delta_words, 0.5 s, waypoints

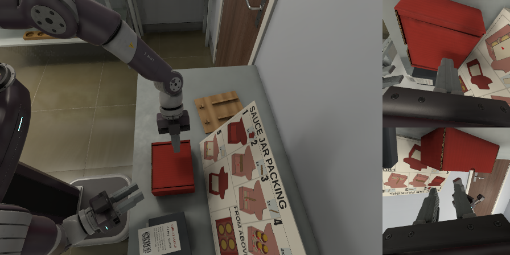R -160 623 123, 81 15 57, -59 30 75, 30. L -43 607 264, 7 87 -49, 99 1 15, 0. Base. Camera 734, 1 87 49, 100 -1 0

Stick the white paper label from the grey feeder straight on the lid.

R left 3 up 19 near 110 tipnear 34 ccw 10 tipright 20 L left 3 up 9 away 23 tipaway 2 cw 3 B500500500
